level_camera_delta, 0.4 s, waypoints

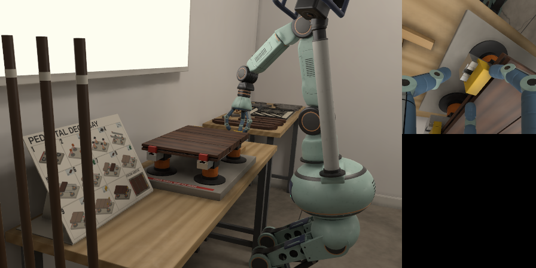R 186 345 1673, -12 98 -17, -35 -20 -91, 64, tips 0 -37 146, 36 19 146, -35 23 143. Base. Camera 499, 1 22 98, 100 -5 0

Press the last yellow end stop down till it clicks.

R502511499501500495483t500503500i492497499m506493502 B500500500
